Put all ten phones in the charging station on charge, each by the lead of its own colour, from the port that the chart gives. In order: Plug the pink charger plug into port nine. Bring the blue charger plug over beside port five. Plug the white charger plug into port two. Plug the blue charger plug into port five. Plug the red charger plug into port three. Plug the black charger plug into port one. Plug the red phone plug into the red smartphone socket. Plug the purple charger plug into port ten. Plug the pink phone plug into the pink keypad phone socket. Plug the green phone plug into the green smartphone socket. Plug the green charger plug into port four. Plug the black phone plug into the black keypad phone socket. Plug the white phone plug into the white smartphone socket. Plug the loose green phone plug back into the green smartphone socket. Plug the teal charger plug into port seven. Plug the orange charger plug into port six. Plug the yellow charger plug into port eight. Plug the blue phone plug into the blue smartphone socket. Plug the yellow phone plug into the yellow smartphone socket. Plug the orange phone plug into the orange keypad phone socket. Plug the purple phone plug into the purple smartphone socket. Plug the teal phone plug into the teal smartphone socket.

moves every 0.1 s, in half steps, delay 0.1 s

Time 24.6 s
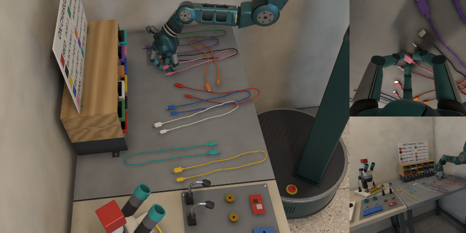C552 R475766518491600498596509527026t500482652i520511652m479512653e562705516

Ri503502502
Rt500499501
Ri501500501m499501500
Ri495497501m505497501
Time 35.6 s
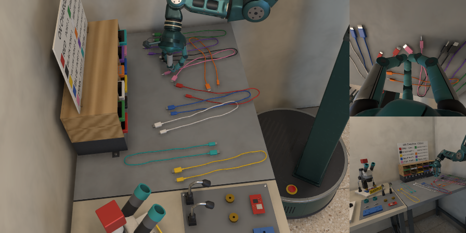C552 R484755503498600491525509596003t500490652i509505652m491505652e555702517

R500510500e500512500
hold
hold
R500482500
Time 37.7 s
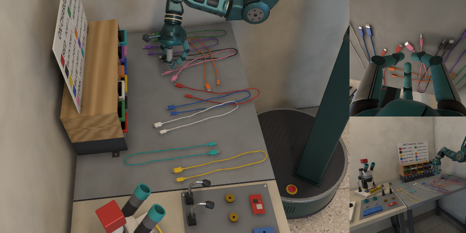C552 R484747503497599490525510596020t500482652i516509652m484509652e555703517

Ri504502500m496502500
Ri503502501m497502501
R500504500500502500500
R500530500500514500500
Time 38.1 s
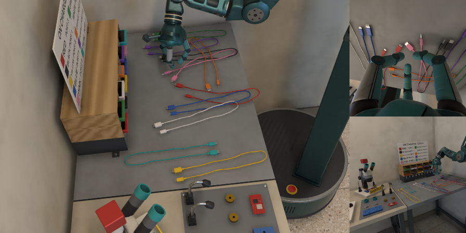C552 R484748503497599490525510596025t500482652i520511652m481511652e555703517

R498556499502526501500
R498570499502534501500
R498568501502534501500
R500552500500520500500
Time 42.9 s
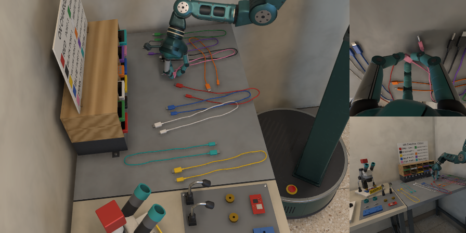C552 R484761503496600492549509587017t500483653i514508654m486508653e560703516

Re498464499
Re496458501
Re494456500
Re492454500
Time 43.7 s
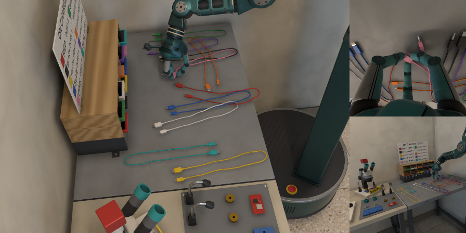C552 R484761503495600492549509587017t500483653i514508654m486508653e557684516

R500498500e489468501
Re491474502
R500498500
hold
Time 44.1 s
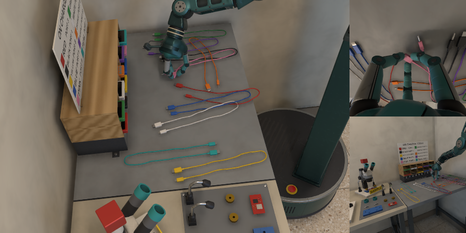C552 R484761503495600492549509587017t500483653i514508654m486508653e555679517

hold
R511500497500484500500
R520500495500470500500
R524500494500464500500
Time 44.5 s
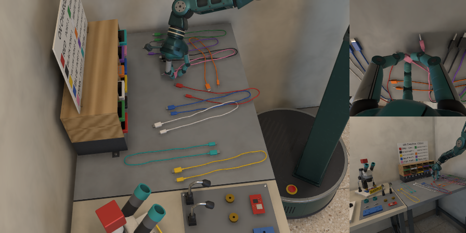C552 R486761502496600492539509592017t500483653i514508654m486508653e555679517

R524502494500462500500
R524502494500462500500
R523502494500464500500
R523502494501464498500
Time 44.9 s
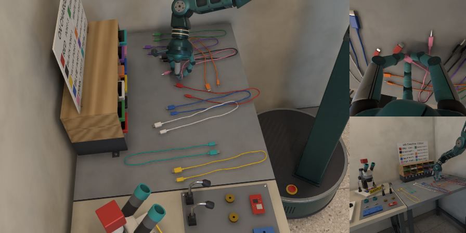C552 R491762501498600491513509599017t500483653i514508654m486508653e554679517

R523502494501462498500
R524502494500462500500
R524500494500464500500
R524500494501464498500
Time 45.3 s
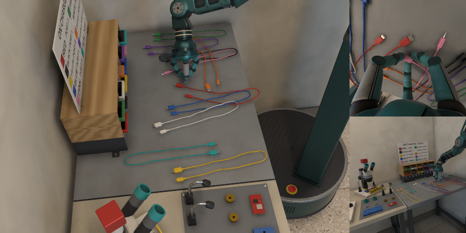C552 R496762500500600491486509599017t500483653i514508654m486508653e552678517

R524502494501464498500
R523502494500464500500
R523502494500464500500
R524502494501464498500
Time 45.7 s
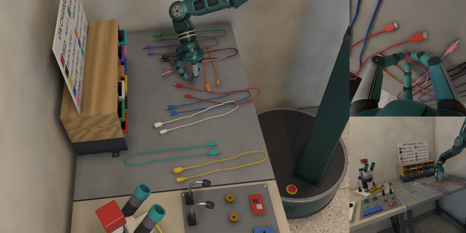C552 R501763499503600492460509591017t500483653i514508654m486508653e551677515

R525502493501464498500
R524502494500464500500
R523500494500466500500
R514500496501478498500
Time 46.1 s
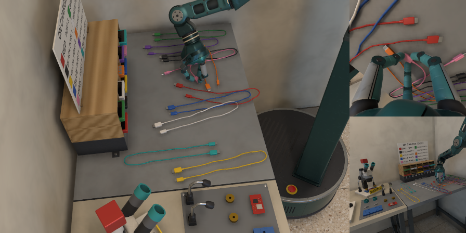C552 R506763497505600493438509578017t500483653i514508654m486508653e551677514

R504500499
hold
hold
R500512500e485486500
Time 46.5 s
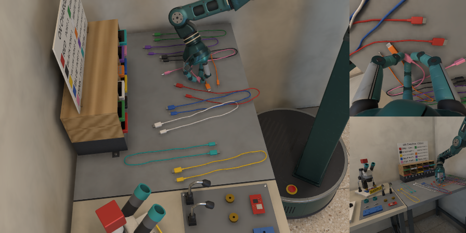C552 R507763497506600493435509575017t500483653i514508654m486508653e550676513

R499520498
R498514499
hold
Rt500500499
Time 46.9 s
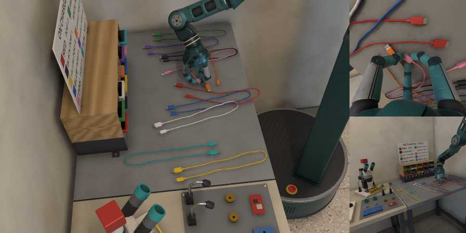C552 R507766497506600493435509575017t500482653i514508653m486508653e547674513

R500502500i496498498
Ri497499499m504497498
Rt500500501i499500499m501499499
Ri501500500m499500500
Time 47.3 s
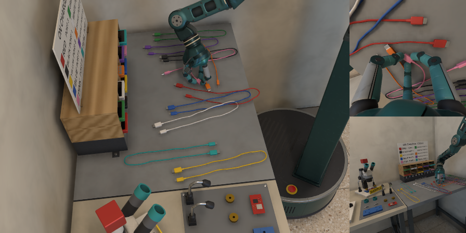C552 R507766497506600493435509575018t500482652i514508653m485509653e547674513

Rt500499500i501501500m499501500
Rt500498500i502501500m498501500
Rt500496500i503501500m498501500
Rt500495500i504503500m496502500
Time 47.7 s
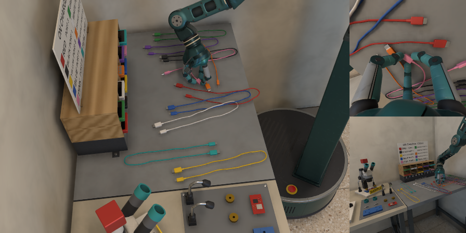C552 R507766497506600493435509575022t500479653i516509653m484509653e547674513

Rt500495500i505503500m496502500
Rt500498500i504503501m496503500
Rt500501500
Rt500502500i503502501
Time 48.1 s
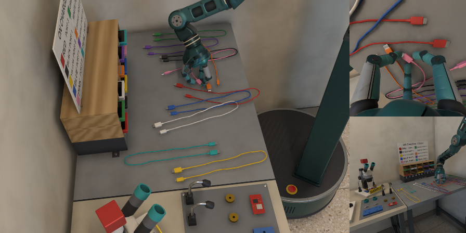C552 R507766497506600493435509575029t500476652i519511653m480512653e547674513

hold
Rm501500500
Ri502501501
hold
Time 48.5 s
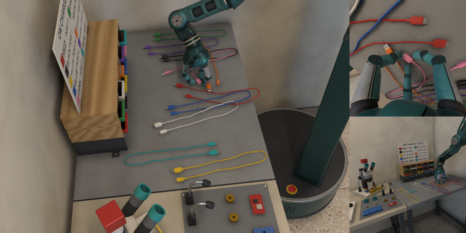C552 R507766497506600493435509575029t500477652i520511653m480512653e547674513

hold
R500494500
R500486500i502501502
R500470500i501501500
R500458500i499499499
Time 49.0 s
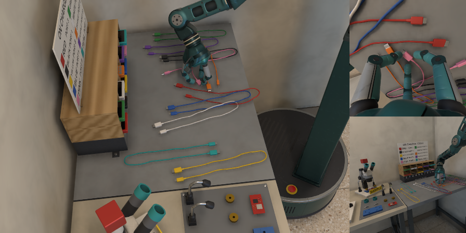C552 R506763497506600493435509575030t500478652i521512654m480511653e550676513

R502452501
R502454501i498499499m501500500
R502470501
R500490500498500499500
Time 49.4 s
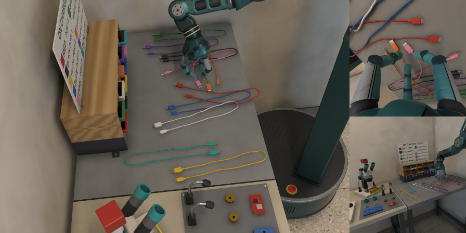C552 R507754497506600493435509575029t500478652i520511653m481511653e555679513

hold
R498500499500500500500
R500500500
hold
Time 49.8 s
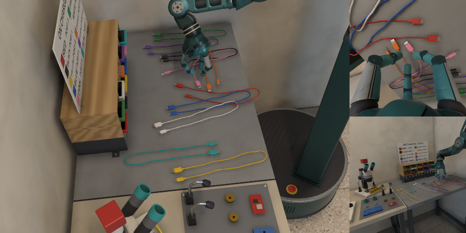C552 R507754497506600493435509575028t500478652i519511653m481511653e555679513

hold
hold
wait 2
R493500496501490513500t500502500i498499500m502499500
R487500494503478528500t500505500i495497500m505497500
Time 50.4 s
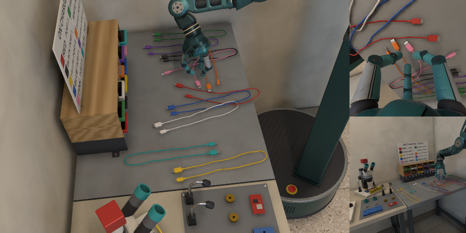C552 R506754497503600493433507574027t500478652i519511653m481511653e556679513

R491500495505464535500t500505500
R497498497506454537500t500505500i495497500m505497500
R499500498509446534500t500505500i495497500m505497500
R500500500511442528500t500505500i495497500m505497500
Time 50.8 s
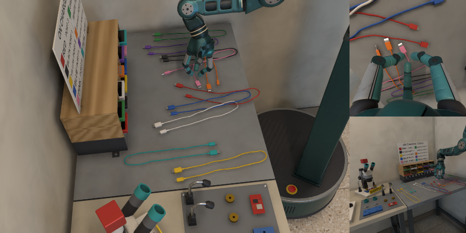C552 R504754496477597494412482544012t500486653i512507653m488507653e566683511

R500500500511440522500t500505500i496498500
R498500499512440518500t500503498i495497497m505497497
R498502499513438514500t500502500i498499500m501499500
R498500499514436510500
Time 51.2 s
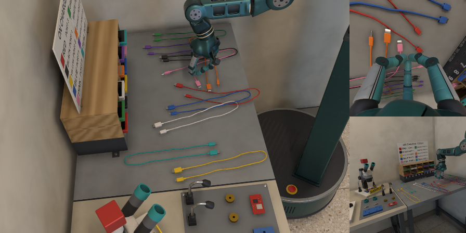C552 R503754496469595490405469505003t500490652i508505652m492505652e570685510

R498500499513436504500
R496500499513438497500
R494500498514438494500
R494500498513438489500
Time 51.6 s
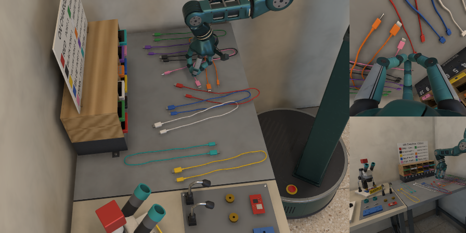C552 R503754496475596486413471459004t500490653i509505653m491505653e567684508

R494498498514440481500
R494498498513446475500
R487500496512462472500
R481500493509478476500
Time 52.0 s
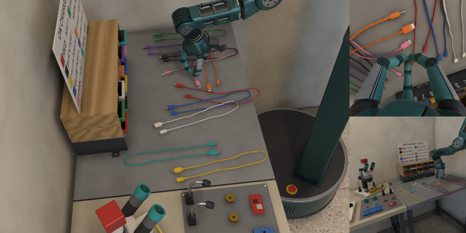C552 R502754496496599489432489427004t500490653i509505653m491505653e554678503

R485498494504490485500
R496498499502496494500
hold
hold
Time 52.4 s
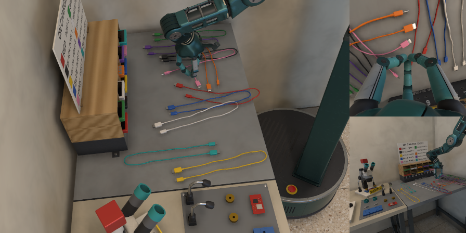C552 R500754495504600491435495424004t500490653i509505653m491505653e547673501

hold
hold
Rt500497499i503502500m497502500
hold
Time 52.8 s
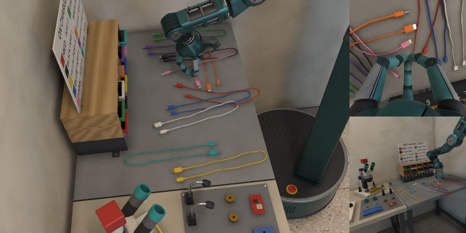C552 R500754495504600491435495424005t500489652i509505653m490506653e548673501

Rt500496499
Rt500496500i503502500m497502500
Rt500495500
Rt500495501i503502500m497502500
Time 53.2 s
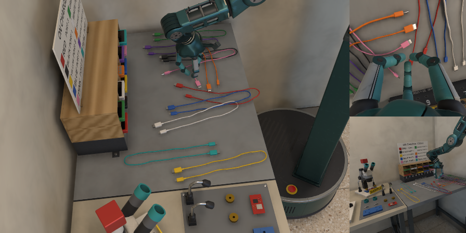C552 R501754495503600491435495424014t500484652i513507653m487508653e548673501

Rt500494501i503502500m497502500
Rt500494501
Rm497502500
hold
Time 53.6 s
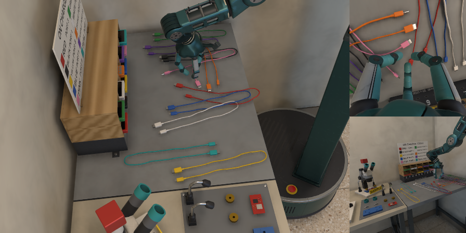C552 R500754495503600491435495424024t500477653i516509653m483510653e548673501

Rm497502500
Rm497502500
R500502500
R509518498
R517534499502498501500
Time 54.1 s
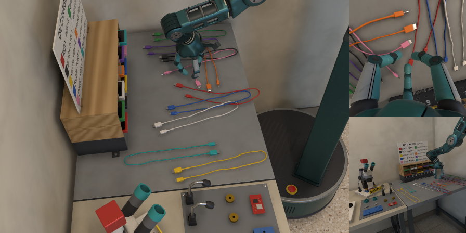C552 R501755495503600491435495424027t500476653i516509653m480512653e548673501

R523542500
R521540500
R513534499
R502526501
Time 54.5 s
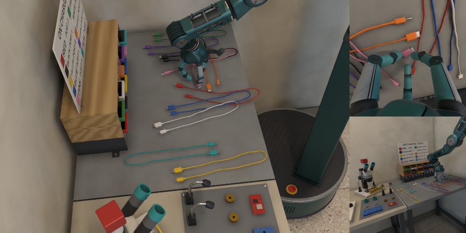C552 R505763495504600492436496423027t500476653i516509653m480512653e548674500

R498516499
R500508500
R500506500
Ri499500500
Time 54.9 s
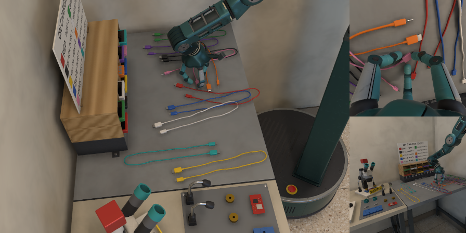C552 R505766495503600491436496423027t500476653i515509652m480512653e545672500

R501506502502500501500
hold
Ri500500501
hold
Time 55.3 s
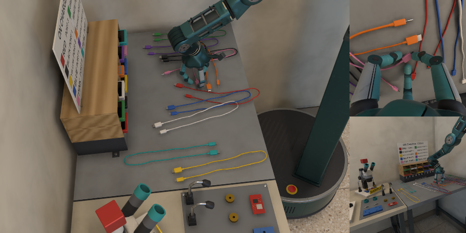C552 R505766495503600492436496423026t500476653i515509652m480512653e545671500

Rt500508500m505497501
hold
Rm506497500
Rt500507499m505497499
Rt500509497
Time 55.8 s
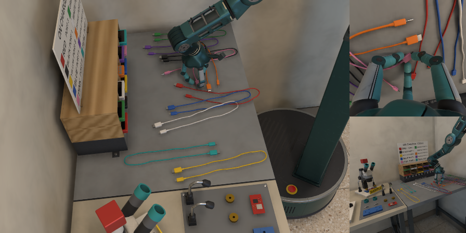C552 R505766495503600492436496423019t500481654i516509652m485509653e545672500

Rt500510496m503498499
Rt500511494m505497498
Rt500511494m507496497
Rt500510493m509495495
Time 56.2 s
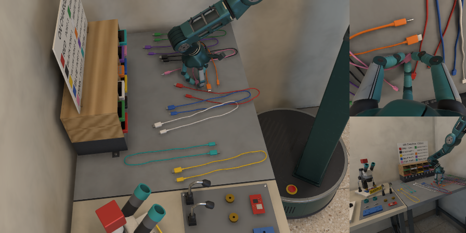C552 R505766495503600492436496423017t500484653i516509652m486508653e545672500

hold
hold
Rt500500501m503498499
Rt500501502m504498499
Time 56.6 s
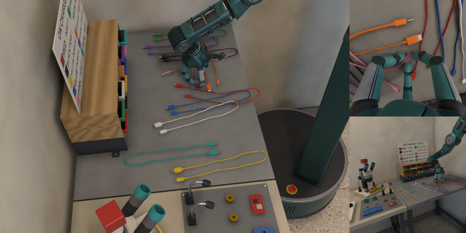C552 R505766495503600492436496423017t500484651i516509652m486508653e545672500

R500504500t500504502m506497499
R500500500m507496498
R500492500t500506498m509495496
R502482501t500507495m509495495
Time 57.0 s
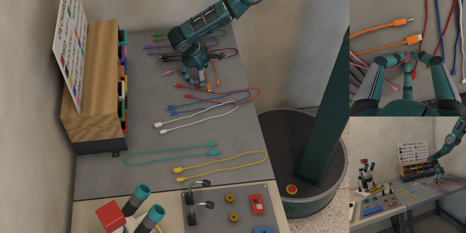C552 R505765495503600492436496423017t500483655i516509653m486508654e546672500

R502474501t500501497m502499498
R502480501t500499497m502499498
Rt500501496
Rt500504496m504498497
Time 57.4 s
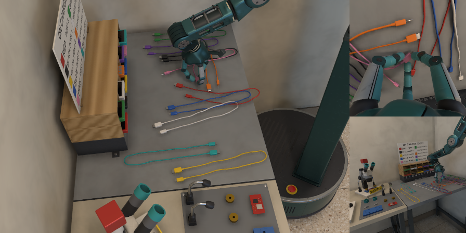C552 R505761495503600492436496423018t500481652i515509653m486508653e550675501

Rt500507498m505497497
Rt500507500m506496497
hold
Rt500502501i495497500m503498500
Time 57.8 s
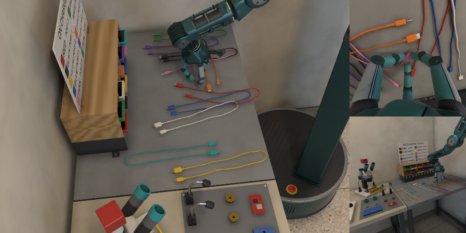C552 R505761495503600492436496423017t500483652i515509653m486508652e550675501

Rt500503501m504498500
Rt500504500i494497499m505497499
Rt500506498m507496498
Rt500506496i496498499m509495496
